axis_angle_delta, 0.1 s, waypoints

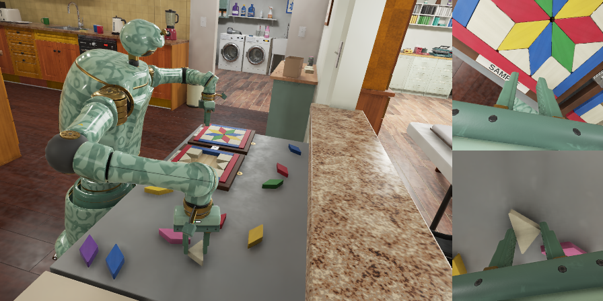R 434 -572 33, 0 -1 -100, -100 -4 0, 38. L 457 237 85, -1 -1 -100, 19 -98 1, 29. Base. Camera 435 -1143 592, 9 90 -43, 99 -6 8

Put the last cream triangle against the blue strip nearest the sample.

right position: 0.1 0.7 4.2; rotation: -0.17 -0.30 -0.94 0.2; gripper: 2.8
left position: 0.0 0.0 0.0; rotation: -0.93 0.36 0.05 0.3
base: 0.0 0.0 0.0
